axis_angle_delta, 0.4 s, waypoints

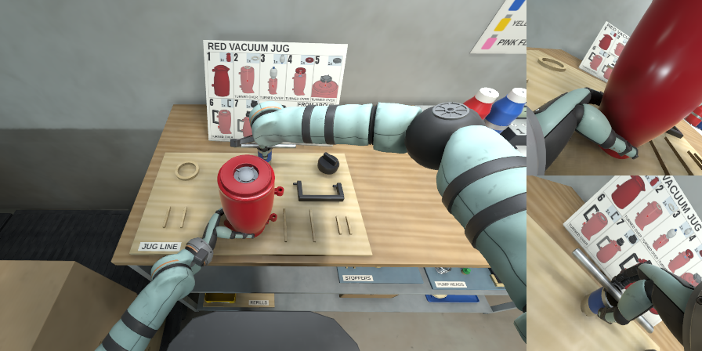R 584 -5 926, 1 -2 -100, 100 -1 1, 36, tips 12 15 104, 20 64 105, 5 63 105. L 380 45 890, 29 -93 -24, -95 -30 0, 78, tips 11 4 105, 17 -88 103, 3 -86 106. Base. Head 0 48. Camera 107 0 1419, 61 0 -79, 0 -100 0

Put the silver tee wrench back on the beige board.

right position: -0.1 0.1 -0.2; rotation: -0.28 0.94 0.19 0.2; gripper: 4.3; thumb: 0.0 -0.4 0.0; index: 0.0 0.3 -0.1; middle: 0.0 0.3 -0.1
left position: 0.0 0.0 0.0; rotation: 0.33 0.93 -0.14 0.1; gripper: 6.3; thumb: 0.3 -5.4 -0.7; index: 0.1 2.6 0.2; middle: 0.1 3.2 -0.4
base: 0.0 0.0 0.0
